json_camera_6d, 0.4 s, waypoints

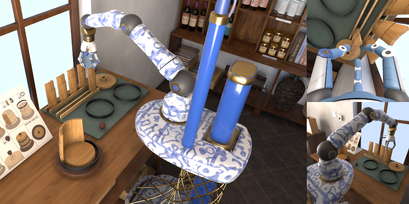R -359 -214 1608, -10 79 61, -87 -37 33, 43, tips 0 -30 147, 25 15 147, -26 15 147. Base. Camera 1049, 10 -79 -61
{"arm": {"position": [-0.359, -0.214, 1.608], "rotation": [-0.485, 0.496, -0.721, -0.869, -0.368, 0.331], "gripper": 0.043, "thumb": [0.000, -0.030, 0.147], "index": [0.025, 0.015, 0.147], "middle": [-0.026, 0.015, 0.147]}, "base": [0.000, 0.000, 0.000]}

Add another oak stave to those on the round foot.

{"arm": {"position": [-0.358, -0.212, 1.611], "rotation": [-0.481, 0.500, -0.720, -0.871, -0.368, 0.327], "gripper": 0.038, "thumb": [0.000, -0.025, 0.147], "index": [0.022, 0.013, 0.147], "middle": [-0.021, 0.012, 0.147]}, "base": [0.000, 0.000, 0.000]}
